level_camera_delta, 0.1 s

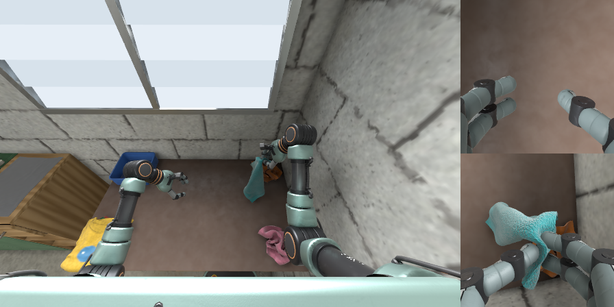R 158 547 416, -25 92 29, 4 -29 96, 0, tips 0 -7 142, 12 11 145, -12 10 145. L -218 654 336, 42 89 17, 4 17 -98, 40, tips 0 29 146, 12 -28 147, -12 -28 147. Base. Head 0 50. Camera 858, 0 77 64, 100 0 0

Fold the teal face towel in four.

R482469507506500506499t500522487i500480489m500480491 L500500500500500500500t500500500i500500500m500500500 E500500
